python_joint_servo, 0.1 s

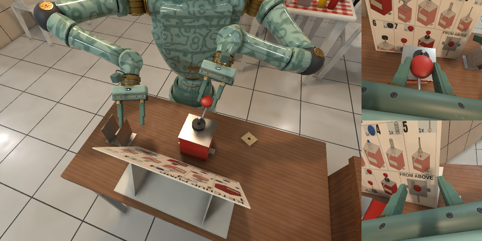R joints 114 54 -121 132 43 -77 -58, 550 -212 193, 82 6 -56, 5 -100 -3, 60. L joints 79 33 -70 133 70 -106 -83, 490 40 238, 68 -33 -65, -44 -90 0, 40. Torso joints 263. Camera 923 -18 732, -58 -4 -81, -4 100 -2
right.servo_j([1.985, 0.942, -2.105, 2.296, 0.753, -1.340, -1.019])
right.gripper.move(0.060)
left.servo_j([1.387, 0.569, -1.226, 2.326, 1.218, -1.849, -1.442])
left.gripper.move(0.040)
torso.move(0.263)

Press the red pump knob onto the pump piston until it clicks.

right.servo_j([1.985, 0.943, -2.105, 2.296, 0.753, -1.339, -1.020])
left.servo_j([1.391, 0.561, -1.226, 2.321, 1.221, -1.850, -1.441])
left.gripper.move(0.030)
